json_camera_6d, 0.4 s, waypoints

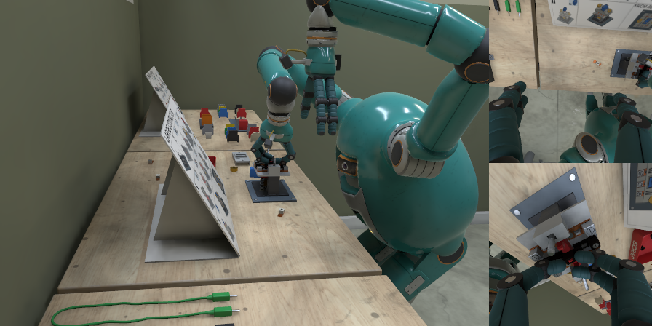R 79 -2 1126, -7 76 65, -95 -25 19, 9, tips 0 -15 130, 12 13 131, -12 9 131. L 146 -91 811, -3 95 32, -14 -32 94, 126, tips 0 75 145, 12 -74 147, -12 -74 147. Base. Camera 443, 3 -95 -32
{"right": {"position": [0.079, -0.002, 1.126], "rotation": [-0.311, 0.602, -0.735, -0.948, -0.254, 0.193], "gripper": 0.009, "thumb": [0.000, -0.015, 0.130], "index": [0.012, 0.013, 0.131], "middle": [-0.012, 0.009, 0.131]}, "left": {"position": [0.146, -0.091, 0.811], "rotation": [-0.989, 0.018, -0.147, -0.145, -0.318, 0.937], "gripper": 0.126, "thumb": [0.000, 0.075, 0.145], "index": [0.012, -0.074, 0.147], "middle": [-0.012, -0.074, 0.147]}, "base": [0.000, 0.000, 0.000]}

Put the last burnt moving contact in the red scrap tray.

{"right": {"position": [0.079, -0.002, 1.126], "rotation": [-0.311, 0.603, -0.735, -0.948, -0.254, 0.193], "gripper": 0.003, "thumb": [0.000, -0.012, 0.128], "index": [0.012, 0.011, 0.130], "middle": [-0.012, 0.007, 0.130]}, "left": {"position": [0.147, -0.091, 0.811], "rotation": [-0.989, 0.018, -0.147, -0.145, -0.318, 0.937], "gripper": 0.126, "thumb": [0.000, 0.075, 0.145], "index": [0.012, -0.074, 0.147], "middle": [-0.012, -0.074, 0.147]}, "base": [0.000, 0.000, 0.000]}
